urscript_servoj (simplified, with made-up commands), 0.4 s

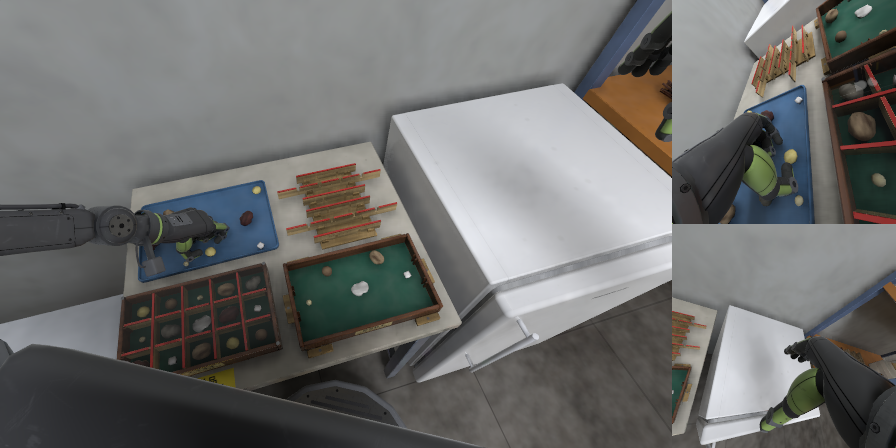R joints 94 58 -59 112 -105 98 -132, 472 -259 443, 0 0 -100, 100 0 0, 96, tips 15 -12 123, 21 106 124, 4 106 125, -13 107 122, -28 104 102. L joints 66 78 -112 99 106 -9 -39, 388 368 18, 4 0 -100, -80 60 -3, 18, tips 17 -24 106, 17 -70 107, 6 -44 74, -10 -40 66, -21 -39 59. Torso joints 462. Base. Head 12 56. Camera 92 15 659, 54 11 -83, 20 -98 0
right: servoj([1.6462, 1.0111, -1.0326, 1.9553, -1.8271, 1.7147, -2.2953])
right: rq_move(0)
right: set_thumb([0.015, -0.012, 0.123])
right: set_index([0.021, 0.106, 0.124])
right: set_middle([0.004, 0.106, 0.125])
right: set_ring([-0.013, 0.107, 0.122])
right: set_little([-0.028, 0.104, 0.102])
left: servoj([1.1446, 1.3576, -1.9571, 1.7238, 1.8524, -0.1488, -0.6831])
left: rq_move(208)
left: set_thumb([0.017, -0.024, 0.106])
left: set_index([0.017, -0.070, 0.107])
left: set_middle([0.006, -0.044, 0.074])
left: set_ring([-0.010, -0.040, 0.066])
left: set_little([-0.021, -0.039, 0.059])
set_torso([0.462])
set_base([0.000, 0.000, 0.0000])
set_head([0.2037, 0.9796])

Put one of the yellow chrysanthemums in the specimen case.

left: servoj([1.0120, 1.3247, -1.8501, 1.6699, 2.0243, -0.1419, -0.8676])
left: rq_move(209)
left: set_index([0.017, -0.070, 0.108])
left: set_middle([0.006, -0.044, 0.075])
left: set_ring([-0.010, -0.040, 0.067])
left: set_little([-0.021, -0.039, 0.060])
set_base([0.000, 0.000, -0.0005])
